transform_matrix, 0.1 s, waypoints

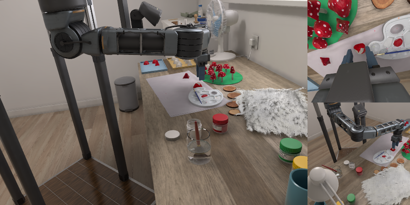R 497 558 58, -1 0 -100, 67 -74 0, 41. Camera 1074 -456 469, -61 67 -42, 77 63 -11
matrix: 0.740 0.673 -0.009 0.497 0.673 -0.740 -0.004 0.558 -0.009 -0.003 -1.000 0.058; gripper: 0.041

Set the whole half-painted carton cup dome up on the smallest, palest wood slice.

matrix: 0.743 0.669 -0.008 0.487 0.669 -0.743 -0.003 0.548 -0.008 -0.003 -1.000 0.038
